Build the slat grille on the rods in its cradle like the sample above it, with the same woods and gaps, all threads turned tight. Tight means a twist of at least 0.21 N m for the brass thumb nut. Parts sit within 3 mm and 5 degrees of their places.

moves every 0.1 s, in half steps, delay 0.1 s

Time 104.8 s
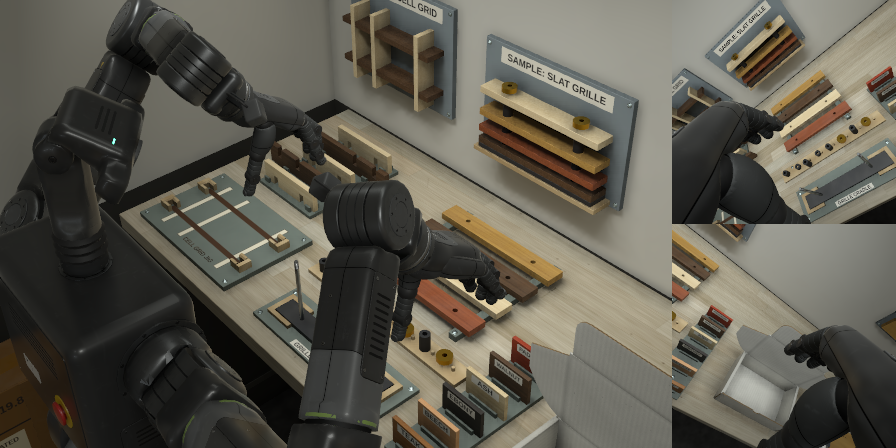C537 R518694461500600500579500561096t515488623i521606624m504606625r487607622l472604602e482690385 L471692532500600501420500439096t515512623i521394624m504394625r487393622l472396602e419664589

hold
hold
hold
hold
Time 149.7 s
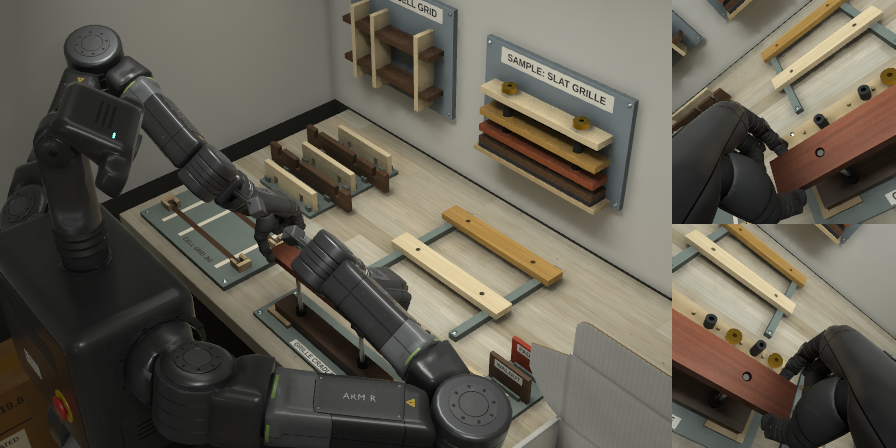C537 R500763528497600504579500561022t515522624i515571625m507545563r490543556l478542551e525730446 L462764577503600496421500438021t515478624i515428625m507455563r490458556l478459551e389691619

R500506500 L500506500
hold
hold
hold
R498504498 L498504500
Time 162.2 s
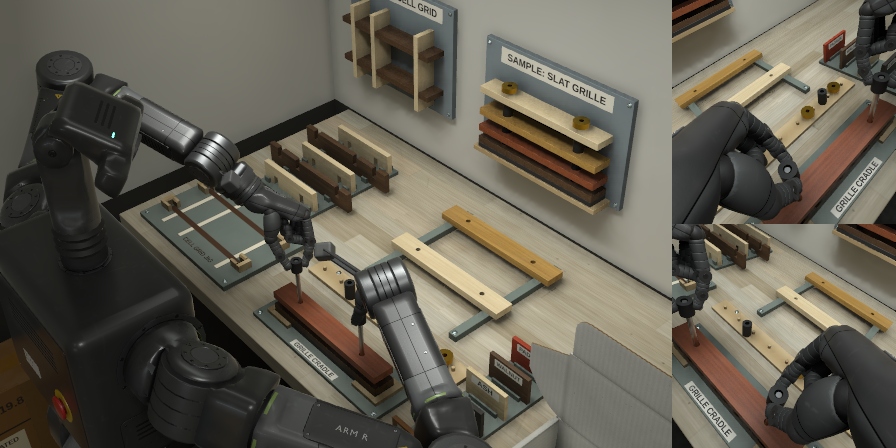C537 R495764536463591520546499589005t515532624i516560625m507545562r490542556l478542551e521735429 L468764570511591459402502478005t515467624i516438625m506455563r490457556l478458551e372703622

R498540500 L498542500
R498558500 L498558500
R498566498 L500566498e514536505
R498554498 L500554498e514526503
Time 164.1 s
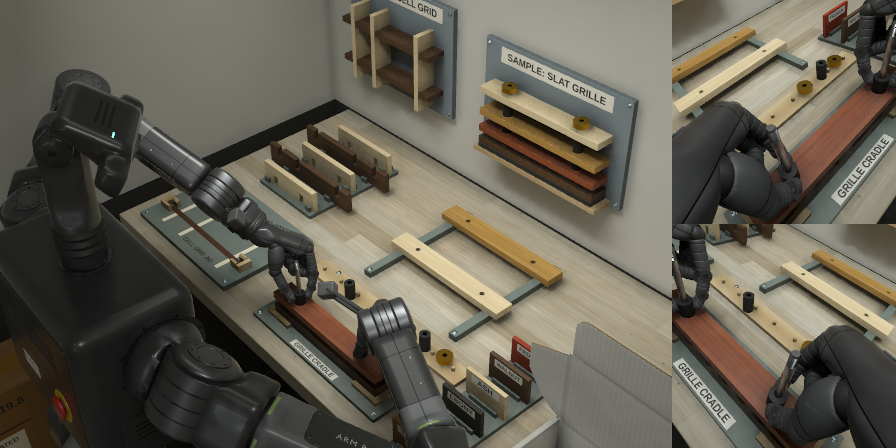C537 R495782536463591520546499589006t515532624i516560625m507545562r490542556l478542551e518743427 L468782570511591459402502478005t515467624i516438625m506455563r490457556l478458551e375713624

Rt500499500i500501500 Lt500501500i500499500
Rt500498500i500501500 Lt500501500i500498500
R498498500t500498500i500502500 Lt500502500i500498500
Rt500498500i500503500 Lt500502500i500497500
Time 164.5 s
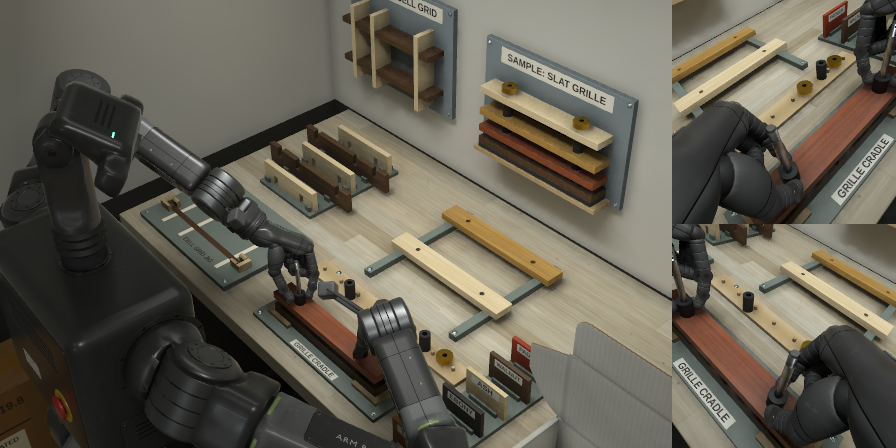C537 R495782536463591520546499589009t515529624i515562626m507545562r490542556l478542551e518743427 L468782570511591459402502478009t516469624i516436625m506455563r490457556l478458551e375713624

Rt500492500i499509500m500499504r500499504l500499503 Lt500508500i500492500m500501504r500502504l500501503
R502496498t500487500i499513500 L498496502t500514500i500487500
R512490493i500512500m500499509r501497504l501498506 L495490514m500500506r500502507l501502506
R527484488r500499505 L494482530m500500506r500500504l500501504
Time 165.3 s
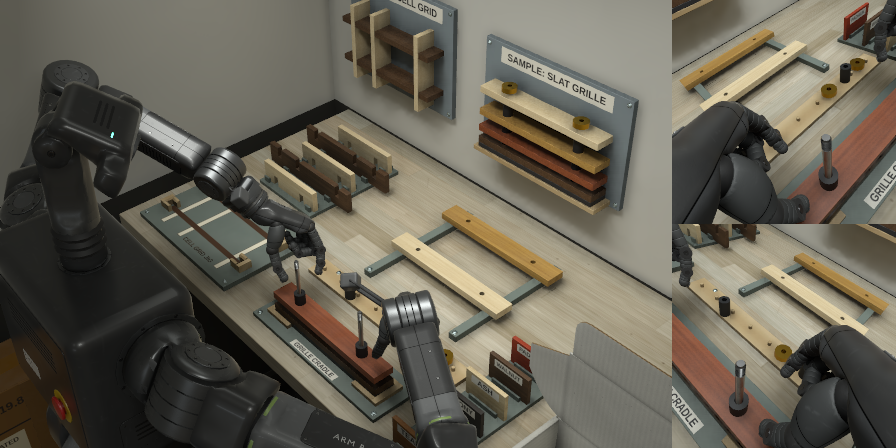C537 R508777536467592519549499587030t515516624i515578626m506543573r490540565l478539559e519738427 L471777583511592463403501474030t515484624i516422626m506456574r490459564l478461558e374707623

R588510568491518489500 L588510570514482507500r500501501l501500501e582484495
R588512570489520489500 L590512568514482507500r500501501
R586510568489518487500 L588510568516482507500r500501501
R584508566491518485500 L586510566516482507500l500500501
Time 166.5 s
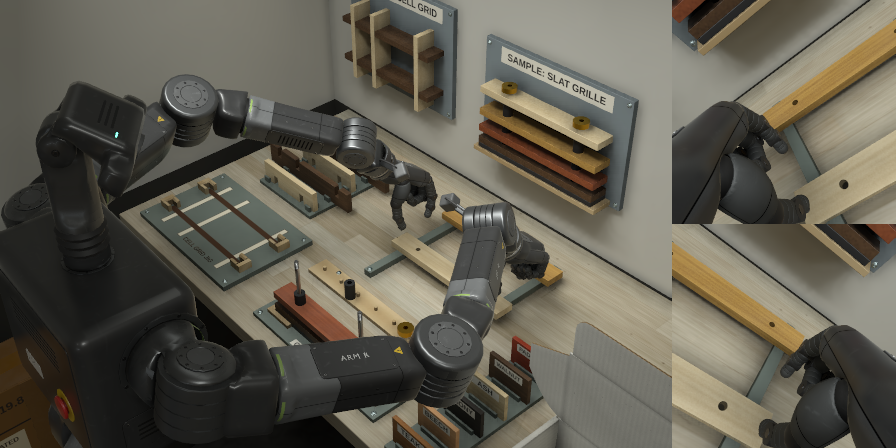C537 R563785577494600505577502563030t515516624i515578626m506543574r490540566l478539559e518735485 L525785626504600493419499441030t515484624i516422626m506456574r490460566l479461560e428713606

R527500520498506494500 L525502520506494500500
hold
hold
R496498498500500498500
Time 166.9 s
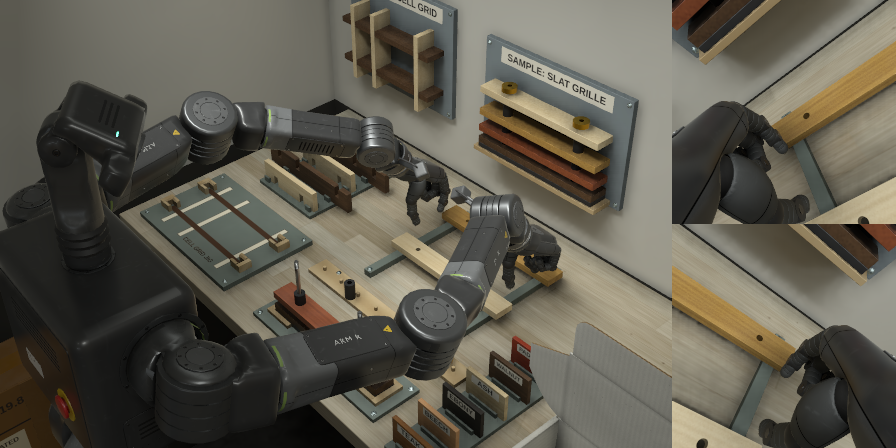C537 R567785580496600504579500561030t515516624i515578626m506543574r490540566l478539559e516734490 L529785629503600496421500439030t515484624i516422626m506456574r490460566l479461560e432716603

hold
B501500500
B508500500
B520500500
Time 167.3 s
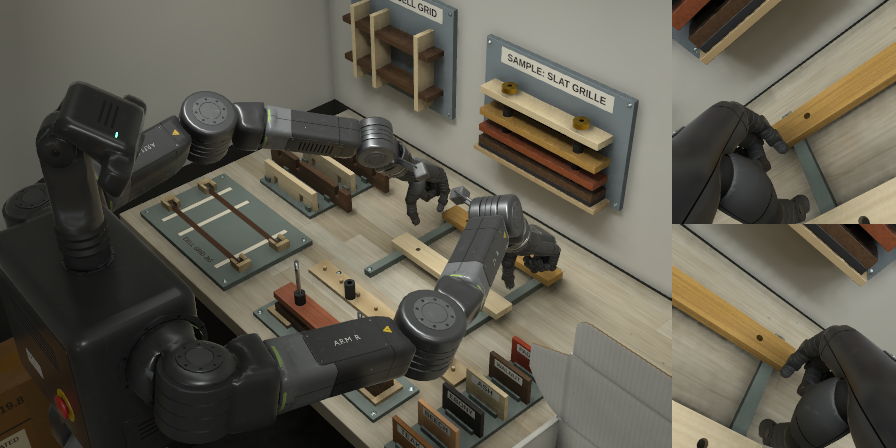C537 R567785580497600504579500561030t515516624i515578626m506543574r490540566l478539559e517734491 L529785629504600496421501439030t515484624i516422626m506456574r490460566l479461560e433716603

B532500500
B537500500
B534500500
B524500500
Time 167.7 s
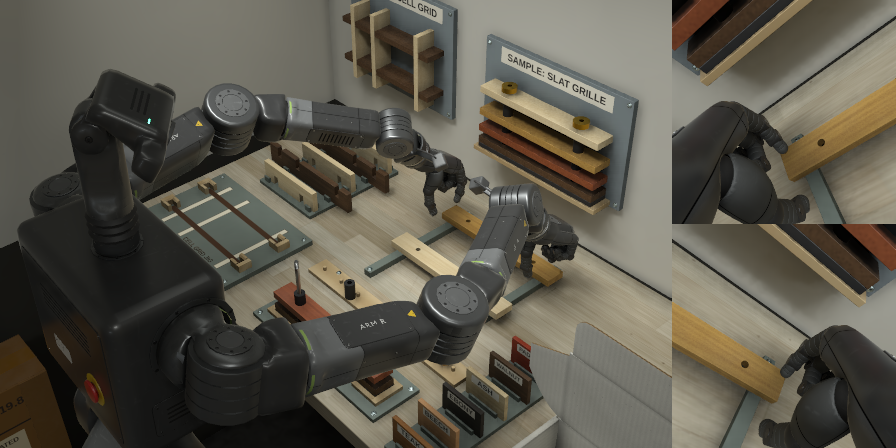C537 R579787590496600504579501561030t515516624i515578626m506543574r490540566l478539559e527734500 L541786639503600496421500439030t515484624i516422626m506456574r490460566l479461560e444716611

hold
hold
hold
R496496496
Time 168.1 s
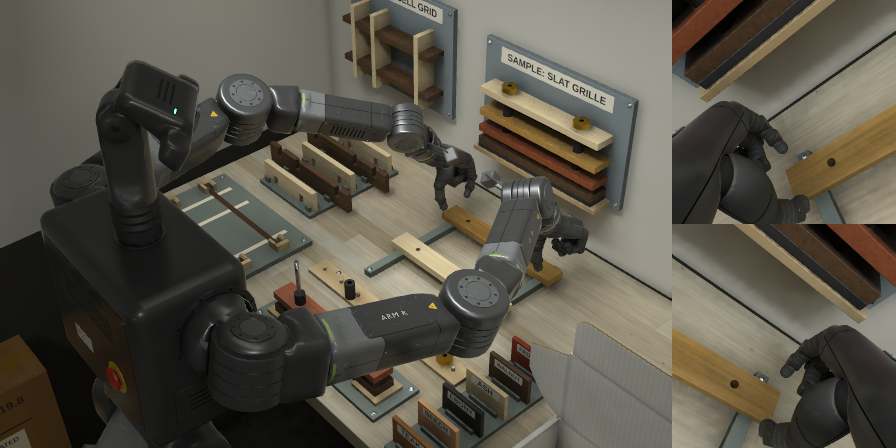C537 R580784590497600504579500561030t515516624i515578626m506543574r490540566l478539559e530734500 L542784639504600496421501439030t515484624i516422626m506456574r490460566l479461560e445715614

hold
hold
hold
L496494498
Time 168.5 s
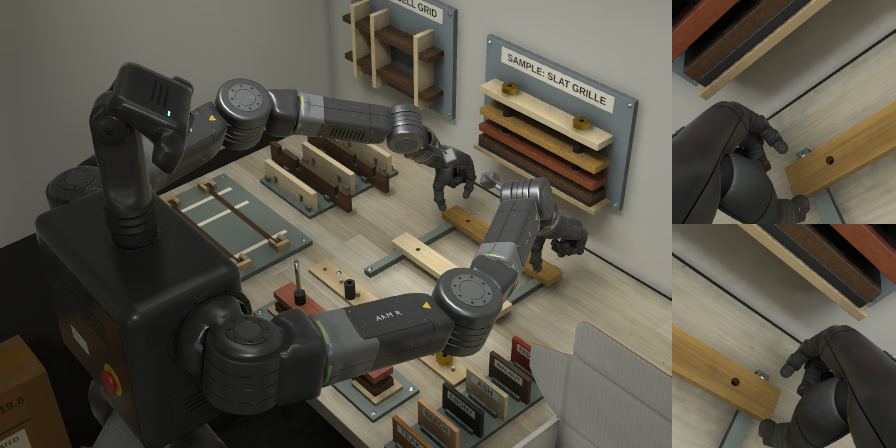C537 R580786591496600504579500561030t515516624i515578626m506543574r490540566l478539559e529734501 L543786639503600496421500439030t515484624i516422626m506456574r490460566l479461560e446716613

hold
hold
R498506500 L498506500
R500518502 L498518500
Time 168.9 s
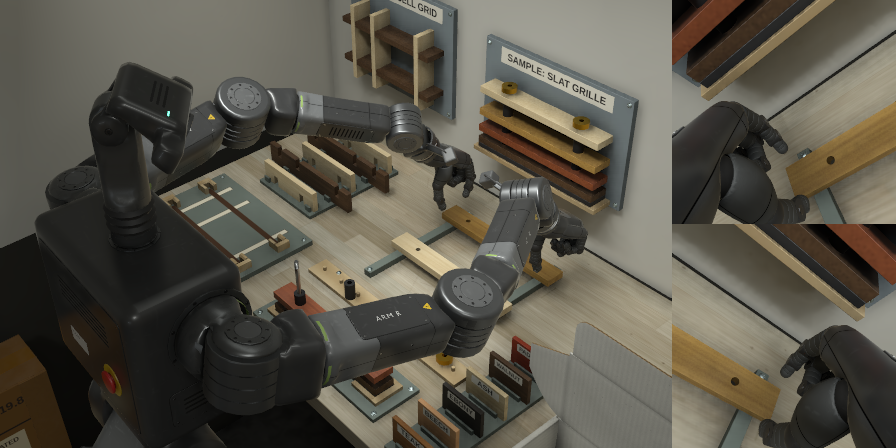C537 R580786590497600504579500561030t515516624i515578626m506543574r490540566l478539559e530734501 L542786639504600496421500439030t515484624i516422626m506456574r490460566l479461560e446716613

R500528502 L498528500
R498530502 L498532500500498500500
R498528500 L498530498
R498522498 L498522498
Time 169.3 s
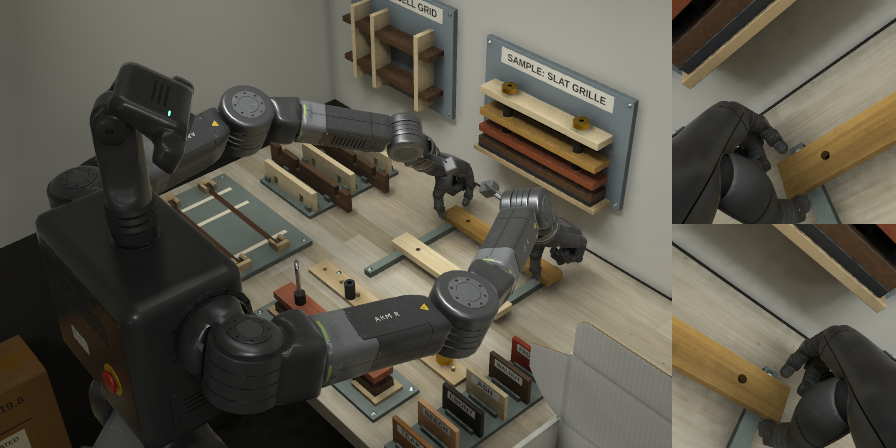C537 R580792591497600504579500561030t515516624i515578626m506543574r490540566l478539559e528736502 L542792640503600496421500438030t515484624i516422626m506456574r490460566l479461560e447719612

L498510498
R496500498
hold
hold
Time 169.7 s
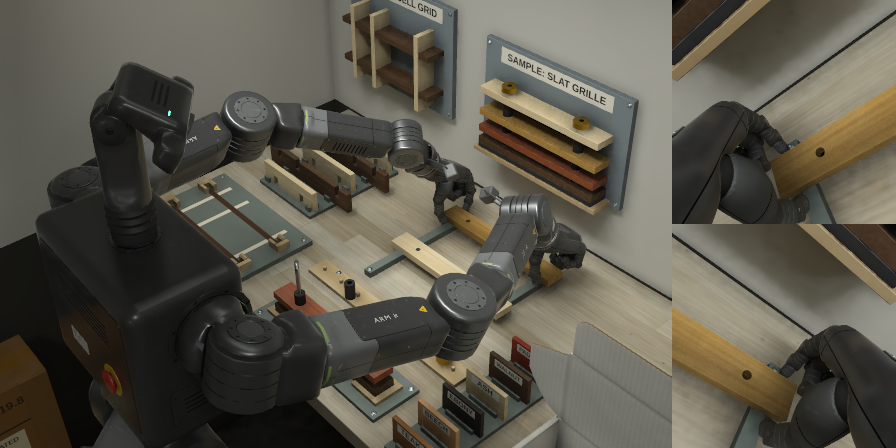C537 R580794591497600504579500561030t515516624i515578626m506543574r490540566l478539559e528738503 L542794640503600496421500438030t515484624i516422626m506456574r490460566l479461560e447722611

R498498498
hold
L496498498
hold
L496496498
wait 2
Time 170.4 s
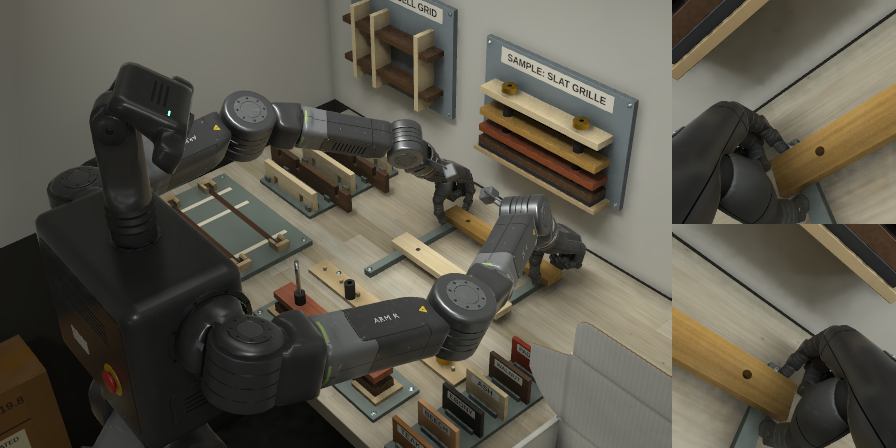C537 R580794591497600504579500561030t515516624i515578626m506543574r490540566l478539559e527738503 L542794640503600496421500438030t515484624i516422626m506456574r490460566l479461560e447721612

hold
Rt500505500i500494500 Lt500495500i500505500
hold
Rt500505500i500494500 Li499505500
Rt500504500i500494500 Lt499497500i499505500
Rt500502499i500496499 Lt500501500i500501500
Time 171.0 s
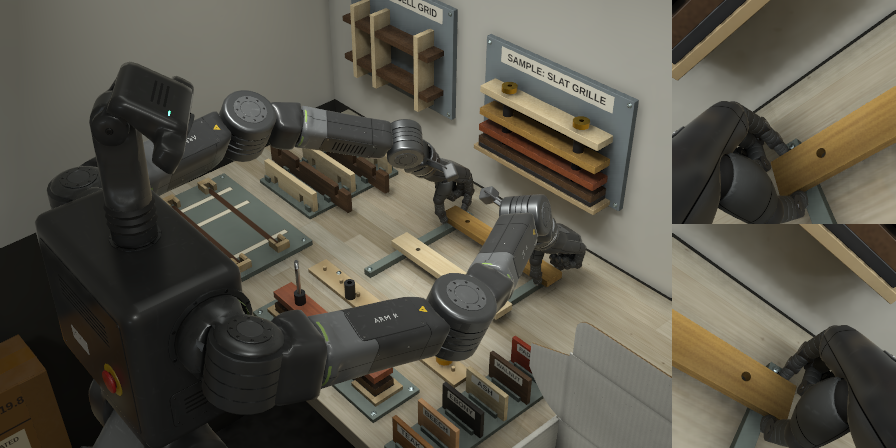C537 R580794591497600504579500561023t515520624i515573626m507543574r490540566l478539559e527738503 L542794640503600496421500438024t515480624i515427626m506456574r490460566l479461560e447721612

Rt501508499i501491498m500500498r500501498l501500499 Lt500496500i501506499m500500499r500500499l500500499
Rt501513497i502487496m500500497r500500497l501500497 Lt501490498i502511497m500500497r500500497l500500497
Rt501515497i502486497m500500497r500500497 Lt501485497i501514497l501500497
R496484498t501516497m500500497r500500497l501500497 L496486498m500500497r500500497
R494464496t501515497i501486497m500500497r500500497 L494464496t501485497i501513497m500500497r500500497l501499498
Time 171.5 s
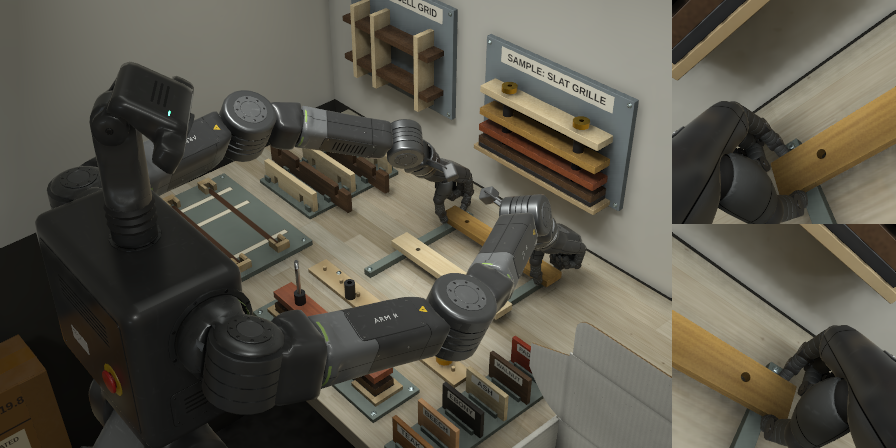C537 R580794591497600504579500561021t515521624i516571625m507543571r490540563l479539557e527738503 L542794640503600496421500438022t515479624i515429625m506456572r490460563l479461557e447721612

R485444489m500500497r500500497l500500498 L485444487i502514497m500500497l500500498
R468438474500498500500m500500497r500500497l500500498 L468436474m500500497r500500497l500500498e466434526
R458442465 L456440467m500500497r500500497l500500498
R458452465m500500497r500501497l500501498 L456452467
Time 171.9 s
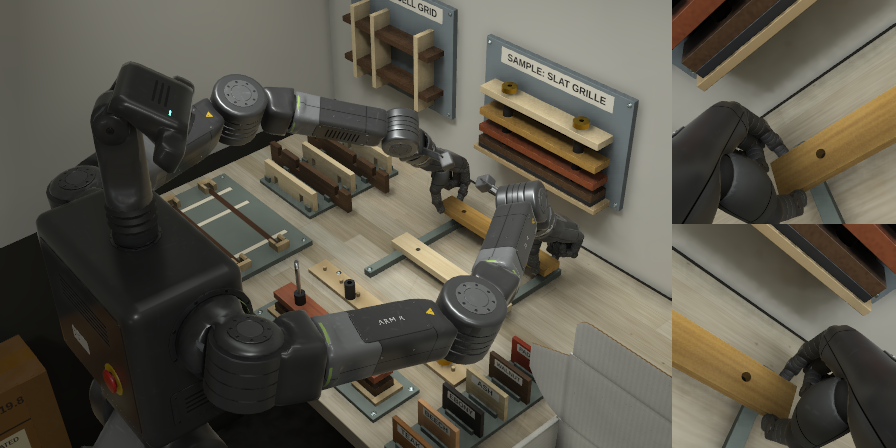C537 R576784588497600504578500562021t515521624i515571625m507544567r490540559l479540554e533734493 L538783637504600496421501438021t515479624i515429625m506456568r490460560l479460554e440709617

R470468476e514486471 L468470476m500500497r500499498l500499498
R487484489 L485486489
Rm500501498r500501499l500501499
Lm500499498r499499499l500499499
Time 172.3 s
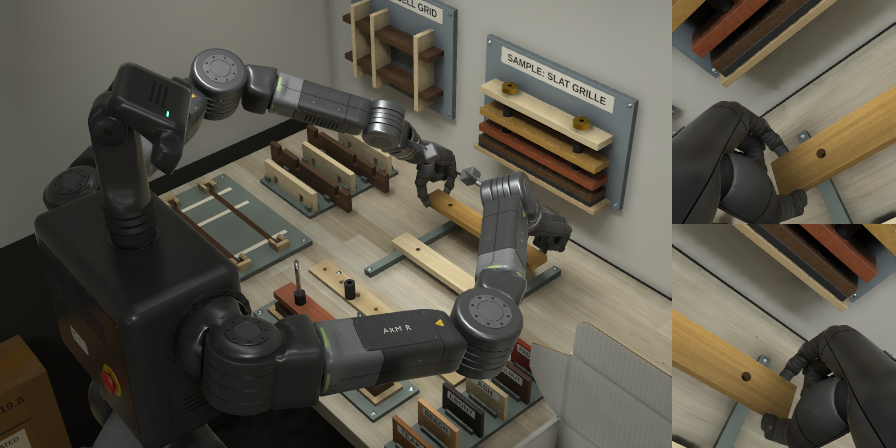C537 R571778584497600504578500562021t515521624i515571625m507544565r490541557l478541552e535733489 L533778633504600496421501438021t515479624i515429625m506456564r491459558l479459552e437705619

R498498498
Rm500501499r499502499l500501499 B496500500
Lr500499499l500500499 B483500500
B468500499
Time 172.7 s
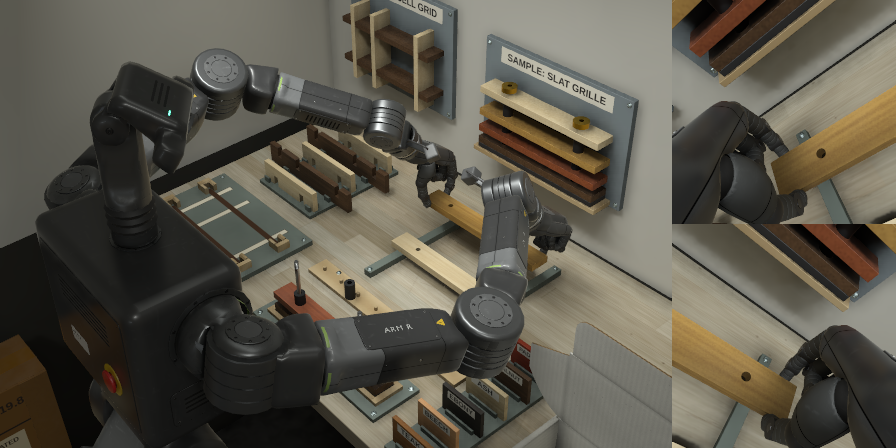C537 R571779584496600504578500562022t515521624i515571625m507545563r490542556l478542551e533732487 L533779632503600496421500438022t515479624i515429625m506455563r490459557l478458552e434704617

B459500499
B461500499
B474500500
hold
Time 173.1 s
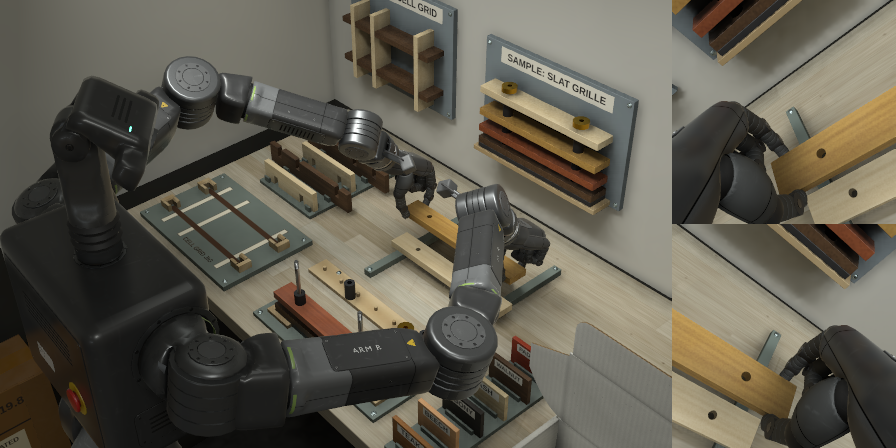C537 R557777572497600505578499562022t515521624i515571625m507545562r490543556l478542551e521732478 L519777621504600496421501439022t515479624i515429625m506455563r490458556l478458551e423704608

hold
hold
hold
hold
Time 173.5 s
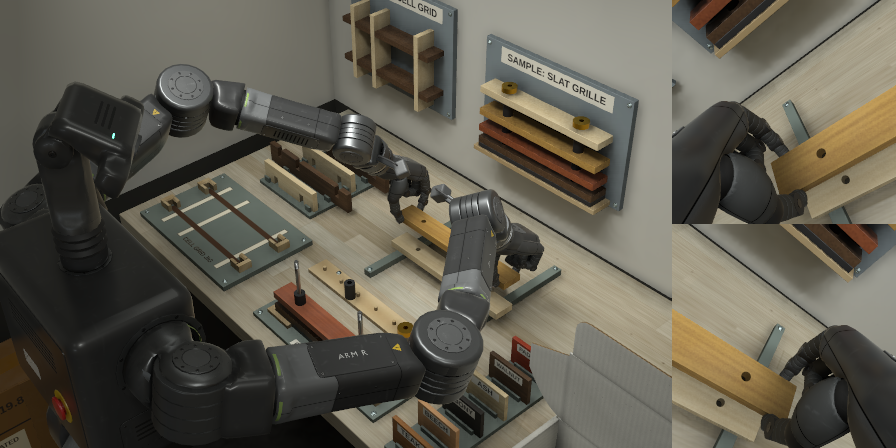C537 R559780574496600504579501562022t515521624i515571625m507545562r490543556l478542551e521733479 L521780623503600495421499438022t515479624i515429625m506455563r490458556l478458551e423705608

hold
hold
hold
hold
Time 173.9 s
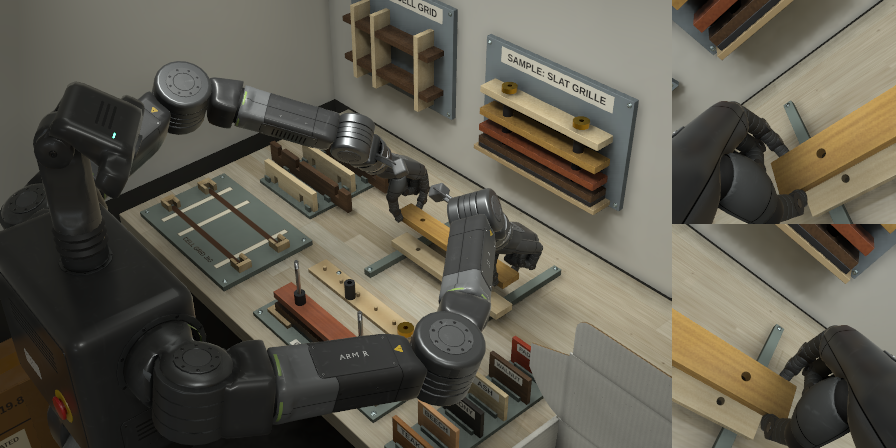C537 R557778572497600504578500562022t515521624i515571625m507545562r490543556l478542551e521732478 L519778621504600496421501438022t515479624i515429625m506455563r490458556l478458551e423704608

hold
R477486482 L477488482
R452476463t500514497 L452476463
R431466445 L429464445
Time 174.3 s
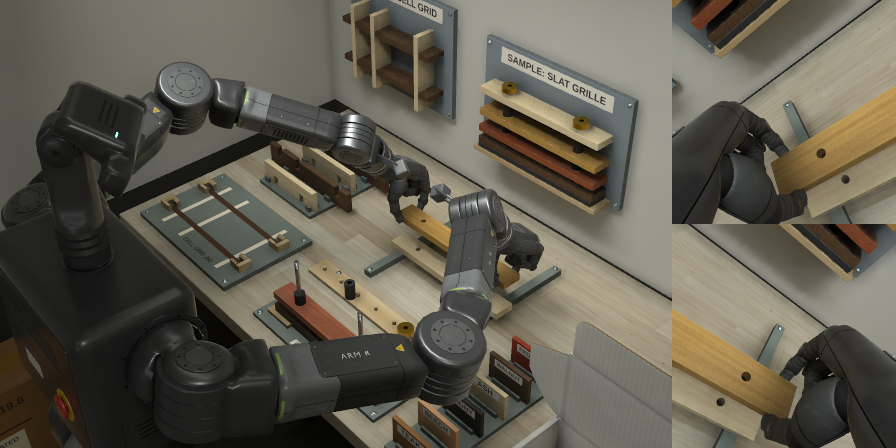C537 R557778572496600504579500562022t515521624i515571625m507545562r490543556l478542551e521733477 L519778621503600496421500438022t515479624i515429625m506455563r490458556l478458551e422704609

R420462437 L420462437e443450518
R416460434 L414460434e441448514
R416462434 L416462436
R416462434e508484446 L414464434
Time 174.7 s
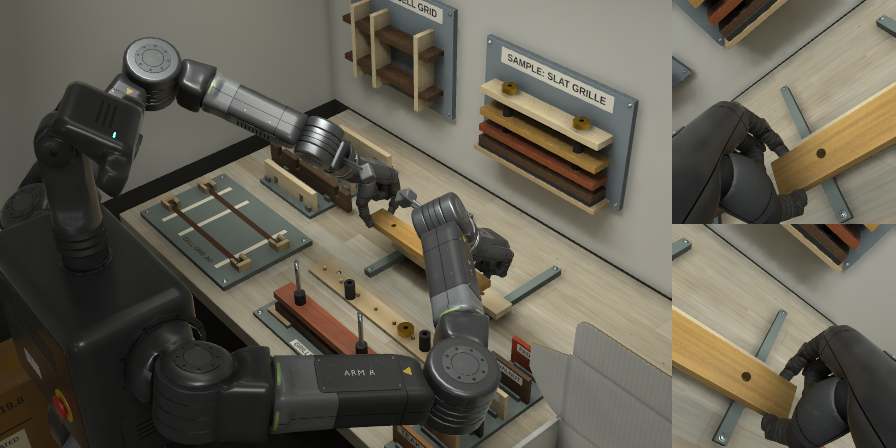C537 R539770558497600505579499562022t515521624i515571625m507545562r490543556l478542551e525731460 L501770607504600496421501438022t516479624i515429625m506455563r490458556l478458551e406691614

R416462434 L416462434
R416460434 L414460434e448468503
R416460434 L414462436e448468501
R420464437 L418466439e456472497
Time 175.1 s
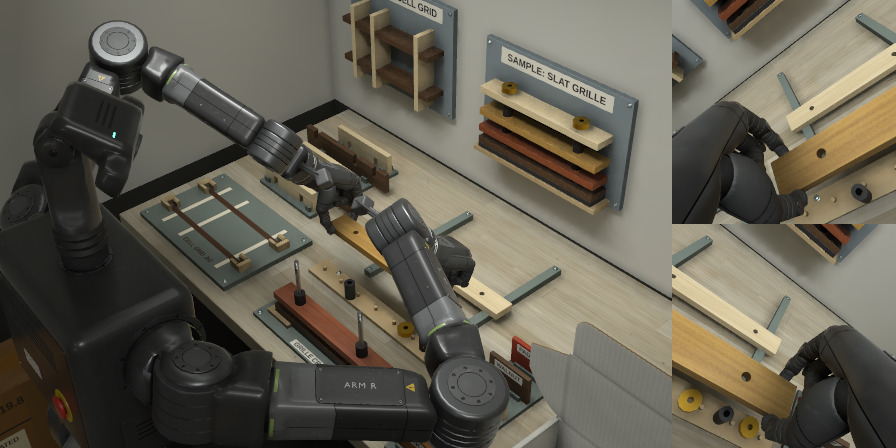C537 R522763545497600505579499562022t515521624i515571625m507545562r490543556l478542551e526728451 L483762594504600496421501438022t516479624i515429625m506455563r490458556l478458551e395685615

R426468441 L426470443e462478498
R439482452 L439484454e474486498
R456492465 L456494465
R475498480 L475498482
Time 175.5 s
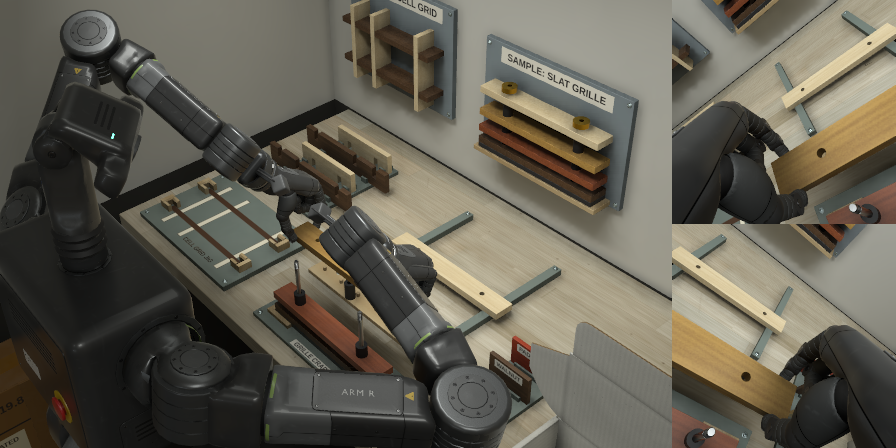C537 R509758535497600505579499562022t515521624i515571625m507545562r490543556l478542551e526727448 L470758584504600496421501438022t516479624i515429625m506455563r490458556l478458551e389682615

hold
hold
R500498498 L500498500
R498498496 L498498498
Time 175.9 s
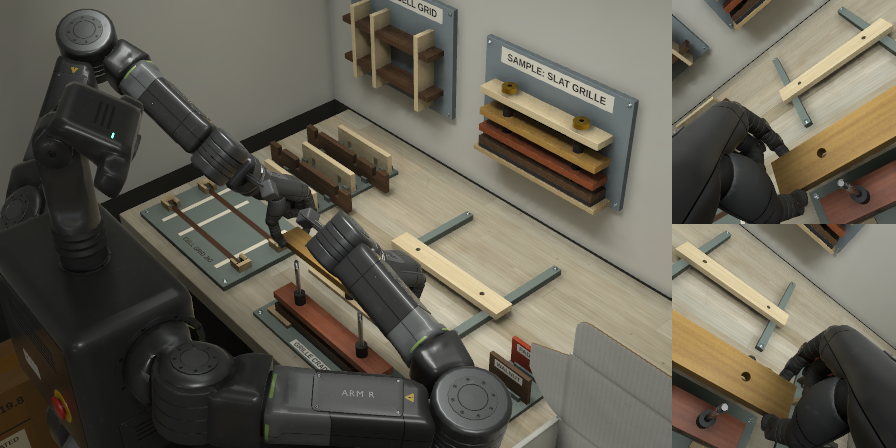C537 R506758533497600504579500562022t515521624i515571625m507545562r490543556l478542551e526726447 L467758581504600496421500438022t516479624i516429625m506455563r490458556l478458551e388682615

R489498489 L489500491
R479500485 L479500485
R475500480 L475500482
R477500482 L477500484
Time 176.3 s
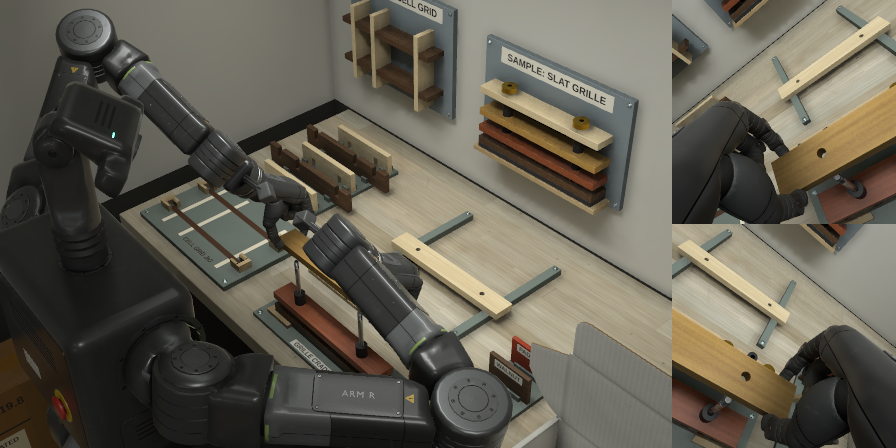C537 R503758530497600504579500562022t515521624i515571625m507545562r490543556l478542551e525727446 L465758579504600496421500438022t516479624i516429625m506455563r490458556l478458551e387682615

R485500487 L483502489
R490502493
R496504498 L496504498
R498506500 L498506500
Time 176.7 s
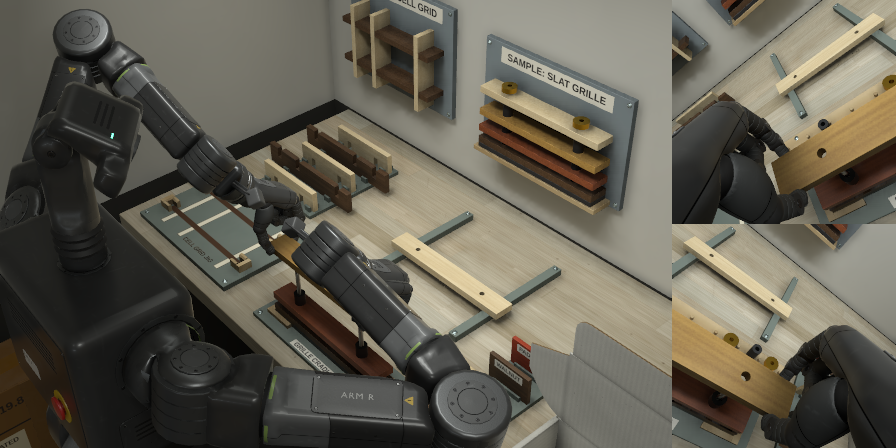C537 R501759528497600504579500562022t515521624i515571625m507545562r490543556l478542551e525727446 L462759578504600496421500438022t516479624i516429625m506455563r490458556l478458551e387682615

R500510500 L498510500
R500512498 L498512500
R498512498 L498514500
R498512498 L498512500
